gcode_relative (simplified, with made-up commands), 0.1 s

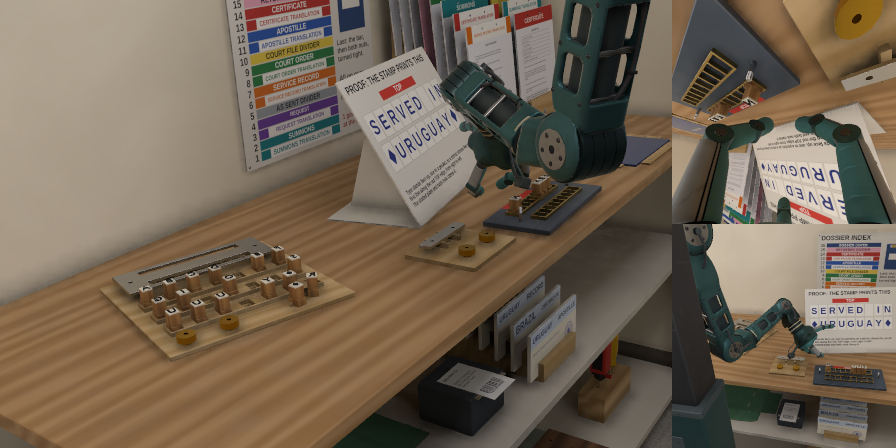R 402 -296 85, 43 -47 -77, 87 45 21, 90, tips 0 -23 152, 21 12 152, -98 57 135. Base. Camera -237 947 519, 59 -74 -34, -80 -60 -8

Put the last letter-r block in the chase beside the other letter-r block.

G91 G1 X6.9 Y27.7 Z0.4 A-0.4 B3.5 C6.9 S90.2
